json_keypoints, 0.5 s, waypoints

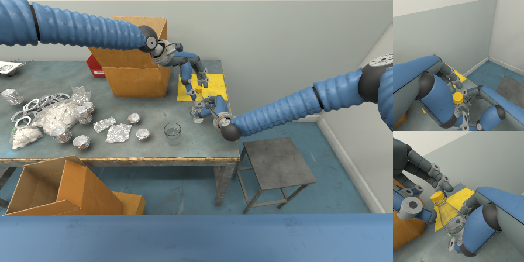R 781 -15 86, 48 68 -55, 82 -57 2, 53, tips 29 35 198, 37 112 200, 6 114 199, -22 107 194. L 779 -11 213, -19 -34 -92, -90 42 3, 73, tips 26 -24 198, 42 -123 200, 11 -122 200, -18 -64 106. Camera 100 0 713, 64 0 -77, -1 -100 0
{"right": {"points": [723.0, -96.4, 152.6, 751.3, 5.7, 85.7, 810.9, -35.6, 87.2], "thumb": [29.5, 34.8, 198.2], "index": [37.4, 112.5, 199.7], "middle": [6.4, 114.0, 199.3], "ring": [-22.0, 106.9, 194.2]}, "left": {"points": [801.9, 30.0, 323.3, 736.5, 8.5, 214.5, 820.6, -31.0, 211.5], "thumb": [26.3, -23.6, 198.2], "index": [41.7, -123.4, 200.0], "middle": [11.1, -121.8, 199.7], "ring": [-18.3, -64.4, 106.4]}}

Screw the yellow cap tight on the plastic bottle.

{"right": {"points": [723.3, -97.4, 150.0, 756.6, 0.9, 83.2, 804.2, -31.8, 83.8], "thumb": [28.5, 63.8, 191.2], "index": [37.3, 94.6, 194.8], "middle": [7.7, 104.7, 196.6], "ring": [-22.0, 105.9, 193.5]}, "left": {"points": [793.7, 22.9, 332.5, 744.3, -1.5, 220.5, 810.8, -19.2, 216.2], "thumb": [26.3, -32.5, 197.3], "index": [41.7, -109.0, 200.0], "middle": [11.1, -110.7, 199.7], "ring": [-18.4, -64.4, 106.5]}}
